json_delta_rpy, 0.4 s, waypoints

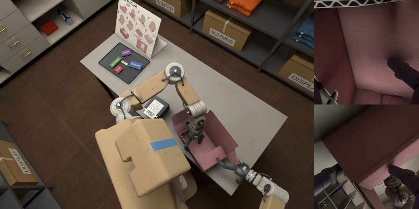R 380 -100 74, -33 88 -33, -78 -6 62, 67, tips 0 -42 141, 0 42 142. L 287 29 27, -20 -35 -91, 97 4 -23, 74, tips 0 41 144, 0 -49 146. Base. Camera 85 -104 1125, 11 40 -91, 88 -46 -9

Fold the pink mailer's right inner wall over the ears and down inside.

{"right": {"position": {"x": -2.7, "y": 5.4, "z": -3.7}, "rotation": {"roll": -1.2, "pitch": -0.7, "yaw": -2.5}, "grip": 0.39, "thumb": {"thumb_x": 0.0, "thumb_y": 7.8, "thumb_z": -1.0}, "index": {"index_x": 0.0, "index_y": -8.9, "index_z": -0.9}}, "left": {"position": {"x": -3.0, "y": 0.2, "z": -8.3}, "rotation": {"roll": 0.1, "pitch": 1.9, "yaw": -0.2}, "grip": 0.61, "thumb": {"thumb_x": 0.0, "thumb_y": 7.1, "thumb_z": 1.3}, "index": {"index_x": 0.0, "index_y": 3.4, "index_z": 0.2}}, "base": {"forward": 0.0, "left": -0.1, "turn_left": 0.0}}
